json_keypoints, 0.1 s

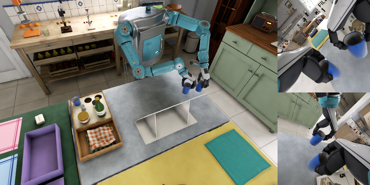R 539 8 133, 1 0 -100, 82 58 1, 45, tips 15 15 124, 21 75 125, 4 75 125. L 591 116 126, 0 0 -100, -92 39 0, 45, tips 15 -14 125, 22 -74 125, 4 -74 125. Base. Camera 930 -816 928, -52 44 -73, 63 77 2
{"right": {"points": [538.2, 7.9, 253.5, 512.7, -10.2, 133.2, 565.4, 27.1, 133.7], "thumb": [15.5, 15.3, 124.5], "index": [21.3, 74.8, 125.3], "middle": [4.1, 75.0, 125.3]}, "left": {"points": [590.1, 116.2, 246.0, 560.7, 129.2, 125.9, 620.4, 103.7, 126.1], "thumb": [15.4, -14.1, 124.5], "index": [21.6, -74.3, 125.5], "middle": [4.1, -73.8, 125.3]}, "base": [0.0, 0.0, 0.000]}

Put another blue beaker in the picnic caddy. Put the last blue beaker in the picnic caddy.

{"right": {"points": [509.4, -21.1, 269.2, 488.2, -34.3, 149.2, 530.3, -7.1, 149.2], "thumb": [17.4, 42.5, 118.7], "index": [20.3, 56.6, 121.1], "middle": [4.7, 63.6, 122.1]}, "left": {"points": [543.1, 118.6, 255.6, 520.0, 128.7, 135.6, 566.3, 108.8, 135.6], "thumb": [17.1, -43.8, 117.6], "index": [20.5, -55.7, 120.7], "middle": [4.7, -62.2, 122.1]}}
